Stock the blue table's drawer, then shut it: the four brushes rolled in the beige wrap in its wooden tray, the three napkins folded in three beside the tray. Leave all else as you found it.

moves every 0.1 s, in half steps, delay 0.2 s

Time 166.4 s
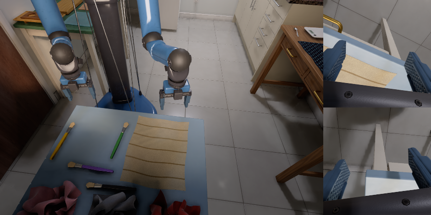C550 R415645389500600500599500516094e378609457 L519638373500600500599500516094e494603445

hold
B501503499
B503510496
B505519492
B508529489
B511538485
B514546482
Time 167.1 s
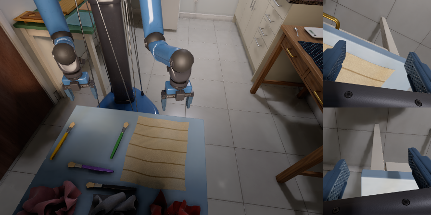C550 R420645389500600500599500514094e385609457 L524638370500600500599500514094e501603442

B515552480
B517556478
B518560475
B519562474
B519564474
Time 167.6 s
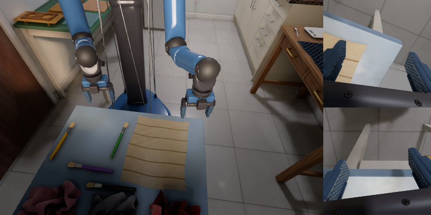C550 R443645385500600500600500506094e413609456 L545638358500600500600500506094e527603432

B519564475
B519562476
B518558477
B516553478
B514547481
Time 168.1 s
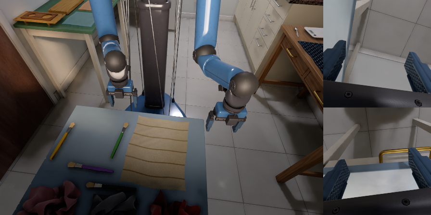C550 R471645378500600500600500495094e446609451 L570638340500600500600500495094e558603417

B512540484
B509532487
B506523490
B504514494
hold
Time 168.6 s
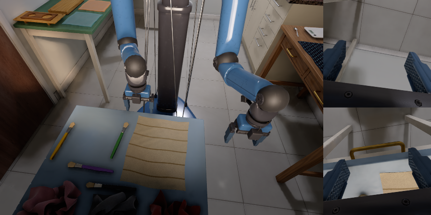C550 R484645373500600500600500490094e465609448 L581638330500600500600500490094e574603406

hold
hold
hold
hold
hold
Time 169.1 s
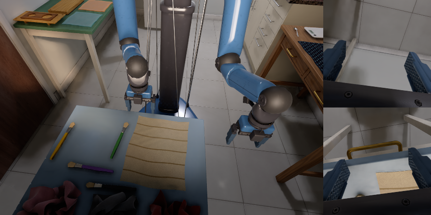C550 R484645373500600500599500490094e466609447 L581638330500600500599500490094e575603406

hold
hold
hold
E497499
E479495
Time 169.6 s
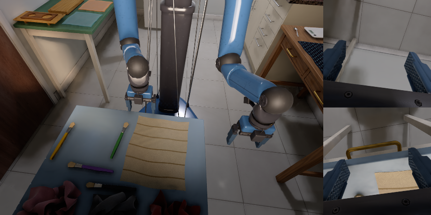C550 R484645373500600500599500490094e466609447 L581638330500600500599500490094e576603406

E450489
E422483
E409480
E419481
E447488
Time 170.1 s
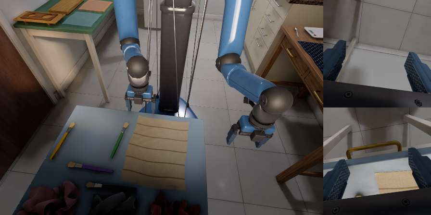C550 R484645373500600500599500490094e466609447 L581638330500600500599500490094e575603406

hold
hold
hold
hold
hold
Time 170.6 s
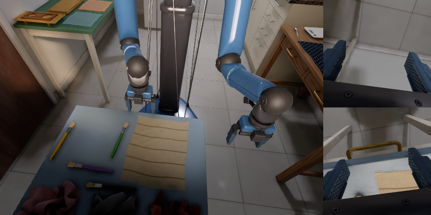C550 R484645373500600500599500490094e466609447 L581638330500600500599500490094e575603406

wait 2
B505500500
B514499499
B523497497
B527497496
B527497497
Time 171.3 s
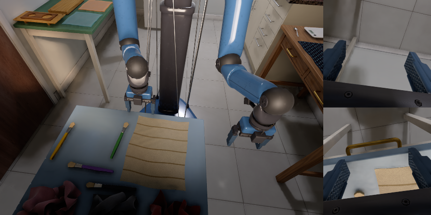C550 R483645367500600500599500489094e465609442 L579638323500600500599500489094e574603400

B522497498
B514498499
hold
hold
hold
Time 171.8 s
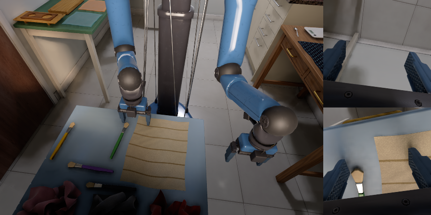C550 R480646357500600501599500489094e463609433 L576638313500600501599500489094e571603390

hold
hold
hold
hold
hold
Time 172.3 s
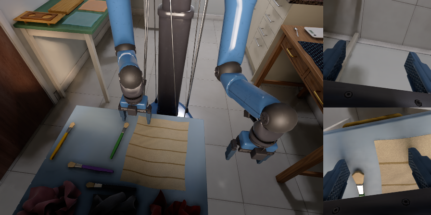C550 R480645358500600500599500489094e463609433 L576638314500600500599500489094e572603390

hold
hold
R485482478500502500460
R475472459498506500460
R482480468498504500460
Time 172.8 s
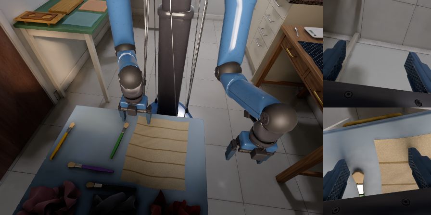C550 R479644357500600500599500488094e463609431 L577638314500600500599500489094e572603390

R493494489
R498498500500500500465
hold
hold
hold
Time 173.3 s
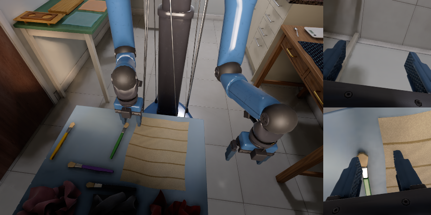C550 R477641353500600500599500486045e464609427 L577638314500600500599500489094e572603390

hold
hold
R500500500
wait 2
R500498500 L500498500
R500490500e500490502 L500488500e500490500
R500474500e500474502 L500472500e500474500
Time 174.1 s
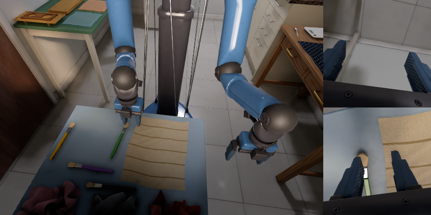C550 R477641353500600500599500486045e464609427 L577638314500600500599500489094e572603390

R500460500e500462500 L500460500e500462500
R500454502e500458500 L500454502e500458500
R500456502e500458500 L500456502e500458500
R500466500e500460502 L500468500e500460502
R500484500e500476502 L500484500e500478502
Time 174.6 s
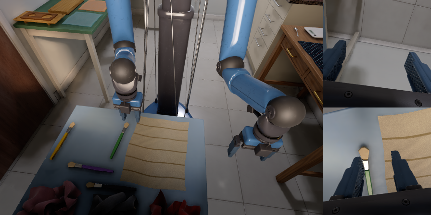C550 R477631353500600499599500486045e464599427 L577627314500600500599500489094e572593390

hold
R500500500
hold
hold
R490512485500502500500
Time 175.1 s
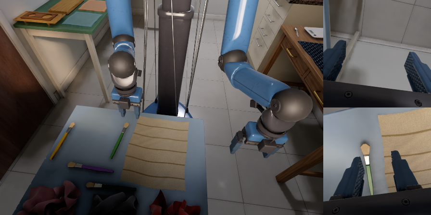C550 R477629353500600500599500486045e464596427 L577626314500600500599500489094e572591390

R478526468500504500500
R473530461500506500500
R473530461500506500500
R476530463500504500500
R476530465500504500500
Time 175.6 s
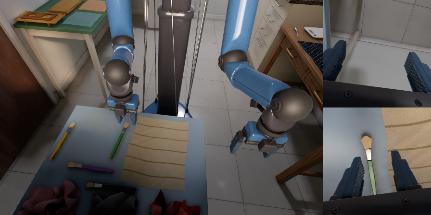C550 R472635346500600500599500483045e464596422 L577625314500600500599500489094e572591390

R474530463498506500500
R476528467
R486516480500502500500
R495504493
hold
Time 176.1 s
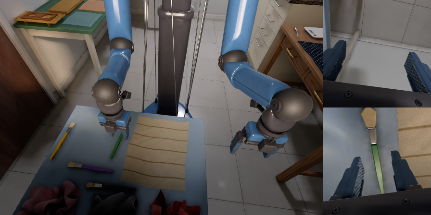C550 R465643336500600500598500479045e463594415 L577626314500600500599500489094e572591390

hold
hold
hold
R500502500
R500506500
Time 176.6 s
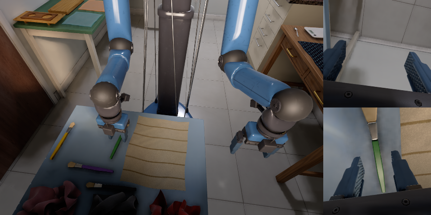C550 R465643336500600500598500479045e463594415 L577625314500600500599500489094e572591390

R500508500
R502508500
R502508502
R500508502
R500508500
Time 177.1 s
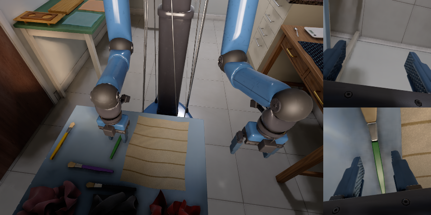C550 R465645336500600500598500479045e463594415 L577626314500600500599500489094e572591390

R500508500
R500508500
R500510500 L500500500
R500510500
R500508500
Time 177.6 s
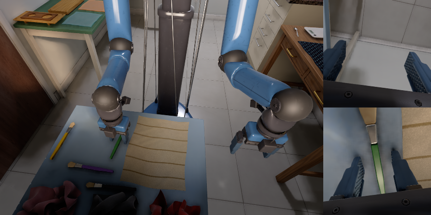C550 R465647336500600500598500479045e463594416 L577626314500600500599500489094e572591390

R500500500
hold
hold
hold
hold
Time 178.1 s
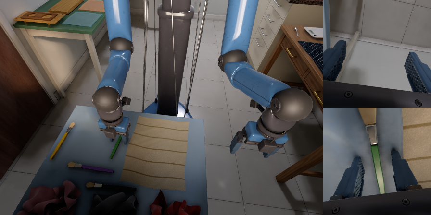C550 R465648336500600500598500479045e463594416 L577626314500600500599500489094e572591390

hold
R500500500500500500496
hold
R500500500500500500496
hold
R500500500498500500496
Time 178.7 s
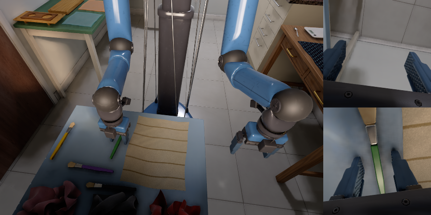C550 R465648336500600500598500479041e463594415 L577626314500600500599500489094e572591390

hold
R500500500500500500496
hold
R500500500500500500496
hold
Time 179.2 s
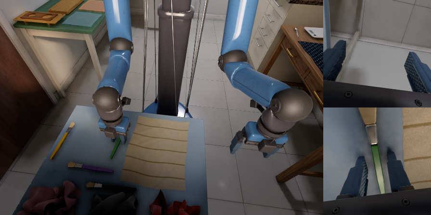C550 R465648336500600500598500479029e463594416 L577626314500600500599500489094e572591390

R500500500500500500496
hold
R500500500500500500496
hold
R500500500500500500496
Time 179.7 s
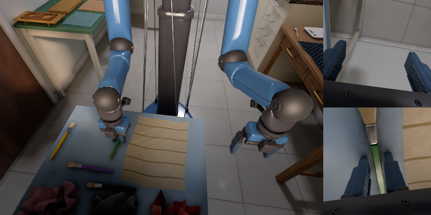C550 R465648336500600500598500479021e463594416 L577626314500600500599500489094e572591390

hold
R500500500500500500496
hold
R500500500500500500496
hold
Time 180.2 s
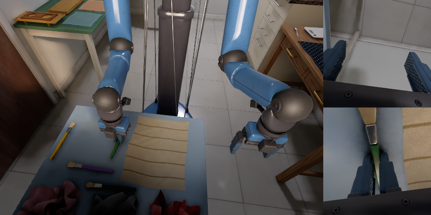C550 R465648336500600500598500479011e463594416 L577626314500600500599500489094e572591390

R500500500500500500497
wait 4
R500498502
hold
hold
R500500500
hold
hold
R502484500500508500500
R504470500500518500500
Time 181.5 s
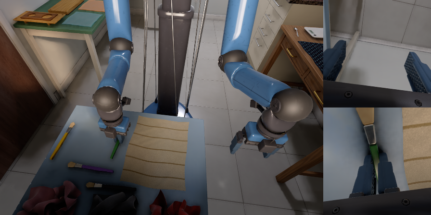C550 R465648336500600500598500479010e463594416 L577626314500600500599500489094e572591390

R508468499500522500500
R512472501500522500500
R520480502500526500500
R529490505500532500500
R533496506500536500500
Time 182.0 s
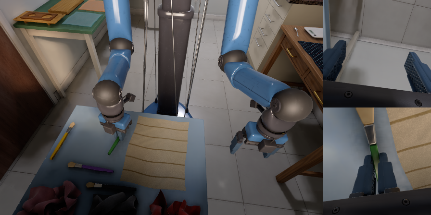C550 R469640336500600500591500459010e464594415 L577626314500600500599500489094e572591390

R537498506500536498500
R537498504500534498500
R537500504500534500500
R537500506500536500500
R537498506500536500500
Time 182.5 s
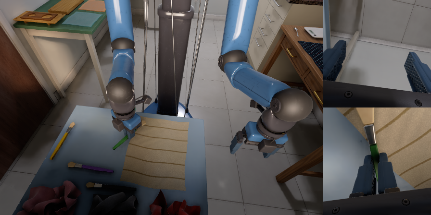C550 R478640337500600500573500431010e466594415 L577626314500600500599500489094e572591390

R537498506500534500500
R537500506500534498500
R537500506500536498500
R537498506500536500500
R537498506500534500500
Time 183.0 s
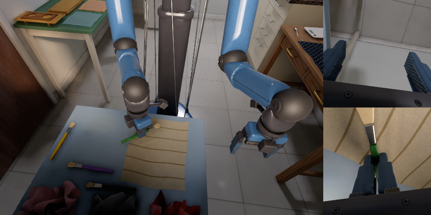C550 R489640339500600500545500411010e468594415 L577626314500600500599500489094e572591390

R537498506500534498500
R537500504500536498500
R537500504502536500500
R535500506502534500500
R531502505500532500500
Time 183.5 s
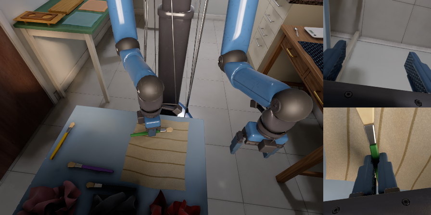C550 R500640340500600500510500400010e470594414 L577626314500600500599500489094e572591390

R523510505500524500500
R517516504500514500500
R511518505500508498500
R508520503498506498500
R506522503500506500500
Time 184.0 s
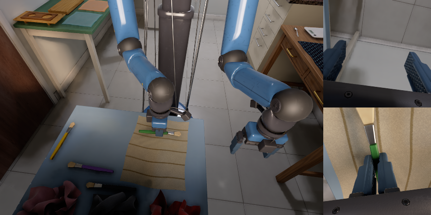C550 R505643341500600500493500400010e472593413 L577626314500600500599500489094e572591390

R506520503500506500500
R504512502
R500504500500502500500
R500498500
hold
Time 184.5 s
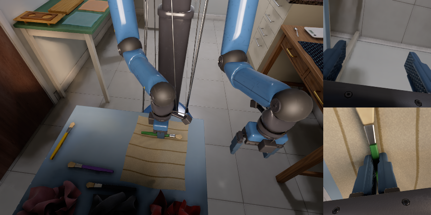C550 R506647342500600500489500401010e472594414 L577626314500600500599500489094e572591390

hold
hold
R500500500500500500518
hold
hold
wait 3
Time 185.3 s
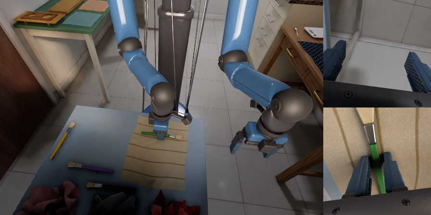C550 R506647342500600500489500401028e472594414 L577626314500600500599500489094e572591390

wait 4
R500490500
R500476500
R500466500
R500464502
R500472502
